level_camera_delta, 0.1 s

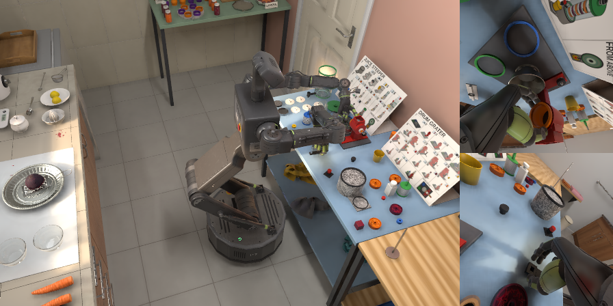R 514 1548 1512, 0 100 0, 21 0 -98, 29, tips 15 26 124, 24 69 125, 7 70 125, -10 40 66, -21 39 59. L 705 1453 1652, 28 2 -96, 25 -97 5, 49, tips 14 -15 124, 24 -80 125, 6 -79 125, -10 -43 56, -22 -42 51. Base. Camera 1569, 0 72 69, 100 0 0

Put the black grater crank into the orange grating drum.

R500510499500500500504t500497500i500501500m500501500r500500501l500500501 L500500500500500500485t504464490i498520496m499518495r500500500l501500500 B500500500
